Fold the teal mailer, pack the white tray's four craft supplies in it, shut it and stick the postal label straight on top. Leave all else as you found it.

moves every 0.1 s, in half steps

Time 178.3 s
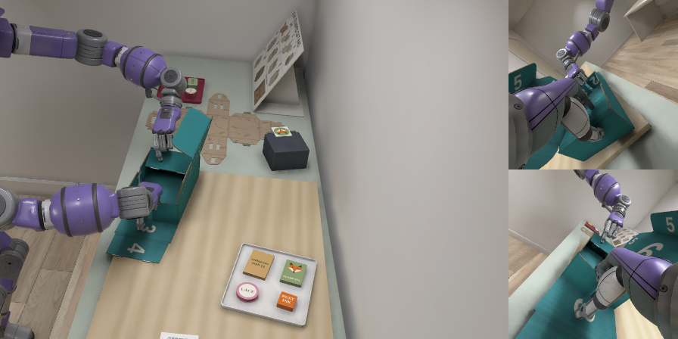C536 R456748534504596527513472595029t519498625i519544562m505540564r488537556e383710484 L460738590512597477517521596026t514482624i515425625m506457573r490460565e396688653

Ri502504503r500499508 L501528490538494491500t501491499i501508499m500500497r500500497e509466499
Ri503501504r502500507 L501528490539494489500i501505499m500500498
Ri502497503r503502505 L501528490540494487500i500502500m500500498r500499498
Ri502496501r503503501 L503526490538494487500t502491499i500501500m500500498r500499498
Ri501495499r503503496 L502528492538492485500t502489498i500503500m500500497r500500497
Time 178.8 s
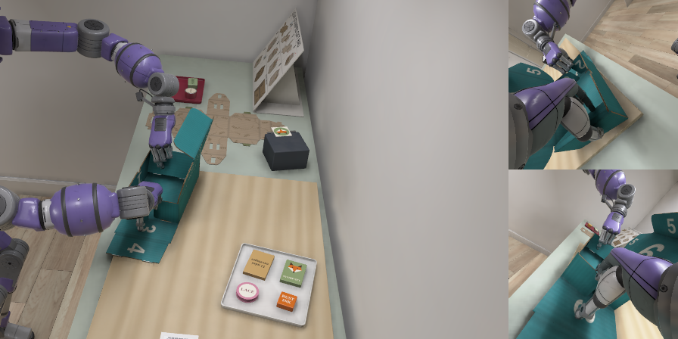C536 R456747535504596528513472595029t519498625i522544564m505540564r490538564e384710484 L460743589521597507512490599023t514481624i516430624m506457569r490459561e398680651

Ri499494498r503501492 L502528492538492487500t502490499i500501500m500500497r500500497
Ri496495498r502501493 L502522492528494490500t501494500i499498501m500500497
Ri496497501r500500494 L502514494t501496500i499496501m500499498r500499499
Ri497502504r497498496 Lt501496500i499496501m500499500
Ri499505503r497497499 L501510498502500501500t501496499i500497500m500500502r500500502
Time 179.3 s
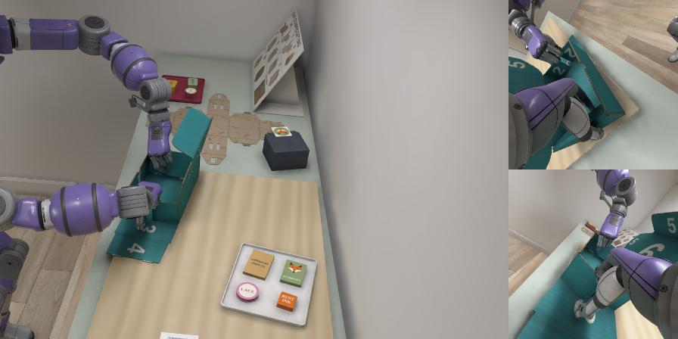C536 R456748535504596527512472595026t519499625i518539562m505540564r490538554e383710484 L461746589528592527506471595026t514482624i515427625m506456566r490458559e400675647

Ri501506503r497497504 Lt501497500m500501503r500501503
Ri503506502r498499508 L501508498i500498500m500501503r500501503
Ri503505503r499499508 Lt501493500i500501500m500500503
Ri503502504r502501507 Lt502487499i501506500m500500501
Ri502499505r503503503 Lt502482497i501511498m500499498r500499498
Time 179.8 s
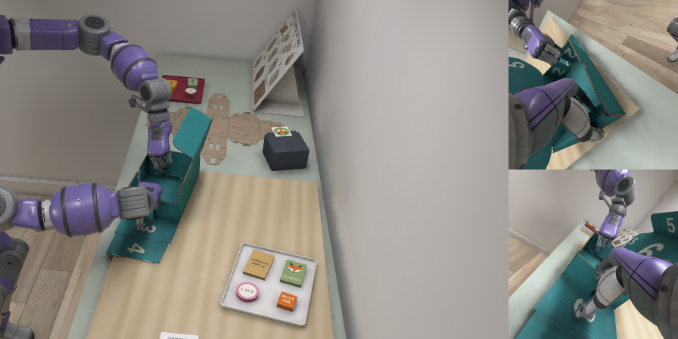C536 R456748535504596528513472595030t519499625i522546563m505540564r489536564e383710484 L461746589528592527506470595025t514482624i515427625m506457570r490459562e401675647

Ri501497503r503504499 Li502512498m500500497r500500497
Ri499496500r503502495 Lt501487498i501507499m500500497r500500497
Ri497495498r503501493 Lt501492499i500499500m500500497r500499497
Ri496495498r502501493 Lt501494500i499496501m500500497r500499498
Ri496496499r501500494 Lt501496500i499495501m500499498r500499499
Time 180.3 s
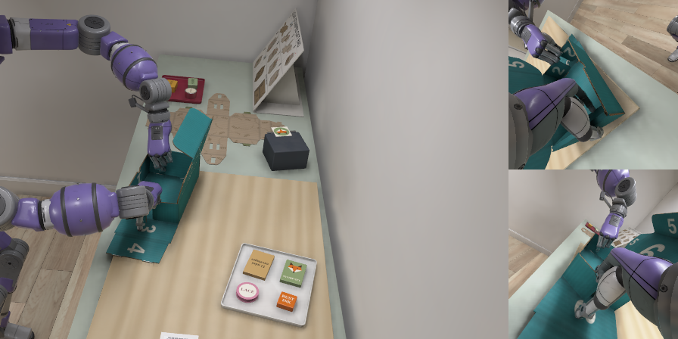C536 R455748535504596528512472595026t519499625i519539561m505540564r492540556e383710484 L461746590528592527506470595022t514480624i515431625m506456565r490458557e400675647

Ri497499502r498498496 Lt502496500i500496501m500499500r500500501
Ri500503504r497496501 Lt502497500i500497500m500500502r500500502
Ri502505503r497498506 Li500498500m500501503r500501503
Ri504505502r497498508 Lt501497500i500498500m500501504r500501503
Ri504506502r499500508
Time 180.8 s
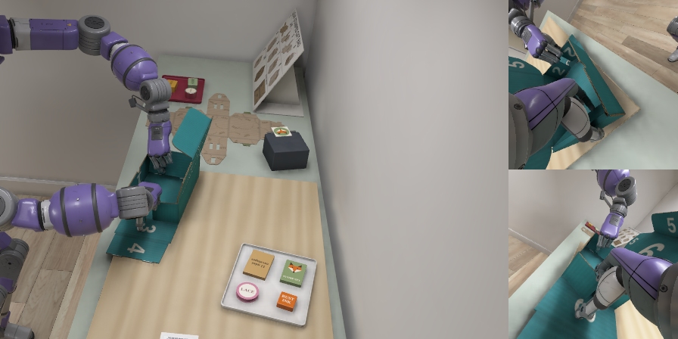C536 R456748535505596527512472595029t519498625i521543562m505540564r488535560e383710484 L461746589528592527506470595026t514483624i515426625m506457568r490459561e401675647

Ri503504503r501502506 Lt501494500i500501500m500500502
Ri502501505r503504503 Lt501489499i500505500m500500499r500500499
Ri500498504r503504498 Lt502487498i501507499m500500497r500499498
Ri498497502r503502494 Lt502488498r500499497
Ri497496500r503501493 Lt501492499i500502499m500500497
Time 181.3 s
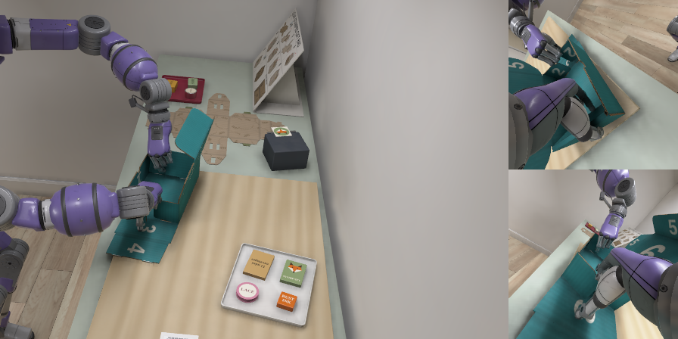C536 R456747535504596528512472595029t519498625i522543563m505540564r490540560e383710484 L461746590528592527506470595022t515480624i516430625m506457566r490458559e400675647

Ri496495499r503501494 Lt501494500i500499500m500499498r500499498
Ri496496499r502499495 Lt501496500i500498500m500499499
Ri497497501r499496497 Lt501496500m500500501r500500501
Ri500500502r497495500 Lt502497500i500498501m500500503r500501502
Ri503502502r497497504 Lm500500503r500501503
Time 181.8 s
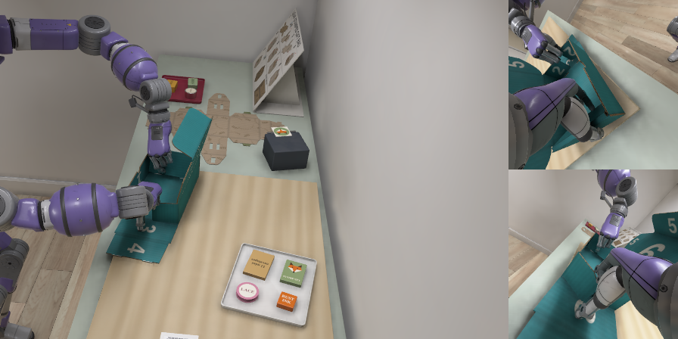C536 R456748535505596527512472595026t519499625i518539563m505540564r490536554e383711484 L461746589527592527506470595026t514482624i515426625m506456567r490458559e401675647

Ri503503501r497499508 Lt501495500i500500501r500501502
Ri503505501 Lt501494500i500502500
Ri503505501r499503505 Li500501499
Ri503504501r502506502 Lt501495500
Ri501501502r503505499 Lt501496500i500499500m500501501r500500501
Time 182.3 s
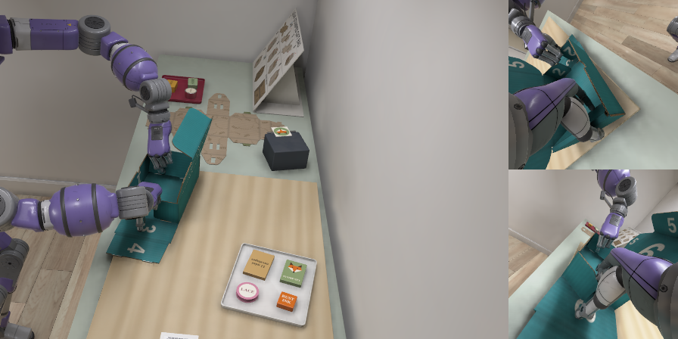C536 R456748535505596527512472595029t519499625i523545563m505540564r488538563e383711484 L461746589527592527506470595027t514483624i515426625m506456568r490459560e401675647

Ri499497503r503502495 Lt501491499i500503500
Ri497497502r503501493 Lt502487498i501507499m500500499r500500499
Ri497496501r503499494 Lt502484497i501511498m500500497r500499497
Ri496497501r502497496 Lt502487498i501508499
Ri497497501r500495498 Lt502491499i501502500m500500497r500499497
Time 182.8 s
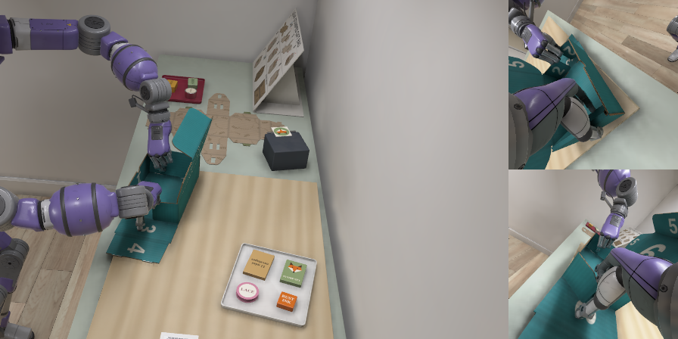C536 R455748535505596527512472595027t519499625i519540563m505540564r492538555e383711484 L461746590528592527506470595020t514479624i516432624m506457566r490458558e400675647

Ri499498502r498495500 Lt502494500i500497501m500499498
Ri502501501r497497505 Lt501496500i499496500m500499499r500500499
Ri503503500r496499507 Lt501497500i499496500m500500501r500501501
Ri503504499r497502506 Lt501497500i499497500m500500503r500501503
Ri501501499r499505503 Lt501497500i500497501m500501504r500501504
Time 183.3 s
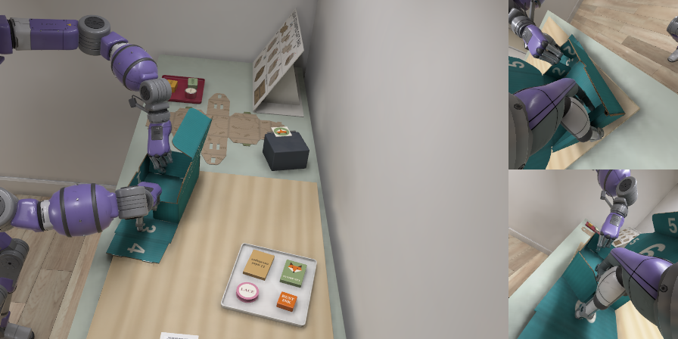C536 R455748535505596527512472595028t519498625i521543563m505540564r487536562e383711484 L461746589527592527506470595026t514482624i515427625m506456566r490459559e401675647

Rr502506502 Lt501497500m500500504
Rr503505499 Lt502494500i501501500
Rt503499500r503503496 Lt502492499i501504499m500499500
Rt508498500r503500494 Lt501491499i500505499m500500498r500499498
Rt512498499r502497496 Lt501489499i500506499m500500497
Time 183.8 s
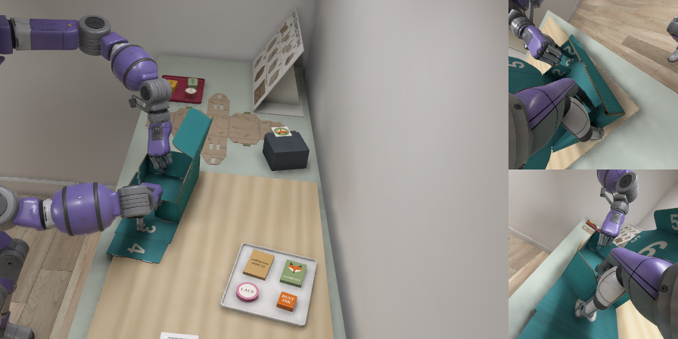C536 R456749535503597525513475596027t520500626i521542563m505540564r492541557e384710484 L461746589527592527506470595025t515481624i515427625m506456568r490458560e401675647

Rt513497499r500497500 Lt501488498i501508499m500500497r500499497
Rt514497498r498498502 Li501506499m500500497r500499497
Rt512498499 Lt501488498i501505499
Rt511498499 L504506495500504500500t502478495i502514496r499500500
L508504496t503466489i504526491
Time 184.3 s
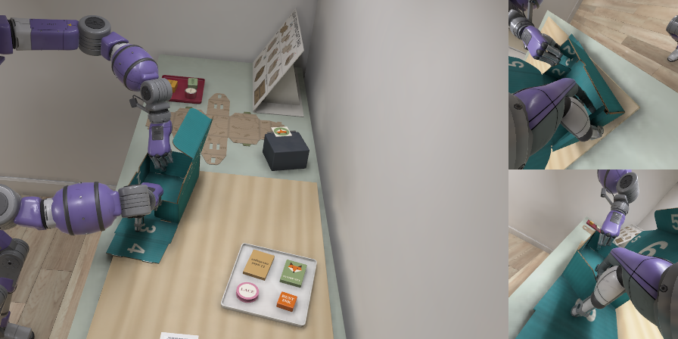C536 R456749535503597525513475596028t527499625i521542563m505540564r490538559e384710485 L461746590528592527507470595015t516477623i517438623m506456564r489457557e401676647

L507502498500504500500t503464487i503525491m500499499r500500499
L503500497t503462485i502518493
L499500496t503466485i501510496
L501498496t504466484i502512495m500500499
L501498498t504467484i502514494
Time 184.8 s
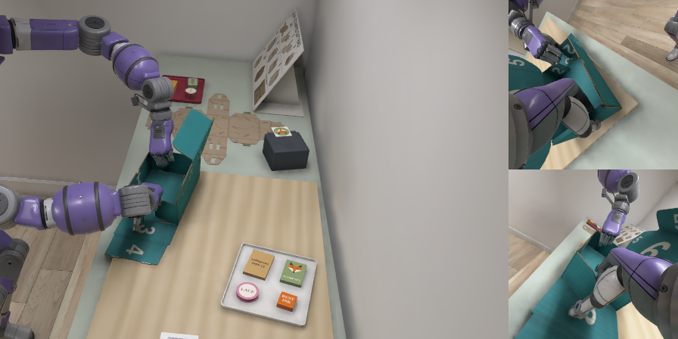C536 R456749534502597524513475596030t530496625i521542563m505540564r490538559e384710485 L462746591528592527507470595000t515466622i517448620m506455563r490457556e400676647

L503498499i503515493
L500498500i501517492
L498498499
L500498500t504469485
L502500501
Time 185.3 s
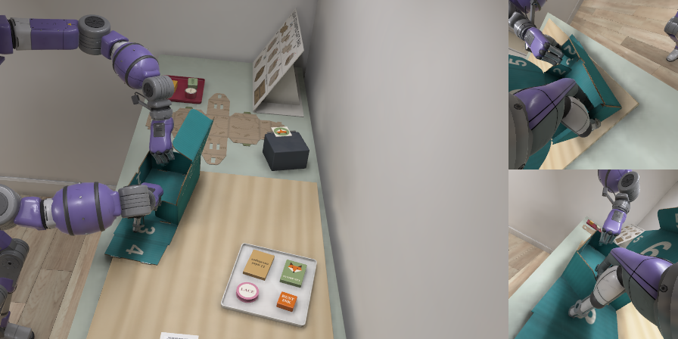C536 R456749534502597525513475596030t530497625i521542563m505540564r490538559e384710485 L462744591528592526508471595000t515465622i518446622m506455563r490457556e400675648

hold
hold
L500498500487504507500t504474488i502515493
L500494500474508511500t503481492i501508497m500499499r500499499
L502492501464510514500t502489496i500500501m500499498r500499498
